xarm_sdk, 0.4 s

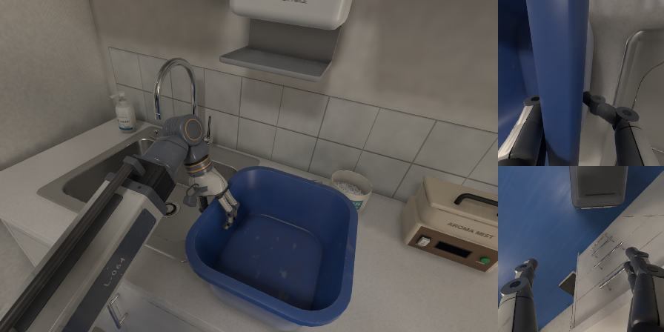R 441 -170 960, 0 0 -100, 0 100 0, 126, tips 0 -75 146, 12 74 147, -12 74 147. L 411 396 990, 30 -30 -91, -64 64 -42, 1, tips 0 9 143, 12 -10 145, -12 -10 145. Camera 269 -6 1471, 35 73 -59, 92 -37 9
right.set_servo_cartesian([441.2, -170.1, 960.2, -180.0, -0.1, 180.0])
right.set_gripper_position(850)
right.move_thumb(0.0, -74.9, 145.6)
right.move_index(11.5, 73.6, 146.7)
right.move_middle(-11.5, 73.6, 146.7)
left.set_servo_cartesian([411.1, 396.1, 989.7, -155.1, -0.1, -135.1])
left.set_gripper_position(7)
left.move_thumb(0.0, 8.6, 142.8)
left.move_index(11.5, -9.6, 144.7)
left.move_middle(-11.5, -9.5, 144.8)

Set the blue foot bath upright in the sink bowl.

right.set_servo_cartesian([441.0, -169.9, 960.3, -180.0, 0.0, 180.0])
left.set_servo_cartesian([409.4, 394.8, 993.3, -154.9, -0.5, -134.1])
left.set_gripper_position(0)
left.move_thumb(0.0, -12.0, 131.4)
left.move_index(11.5, 8.0, 136.5)
left.move_middle(-11.5, 9.1, 136.5)
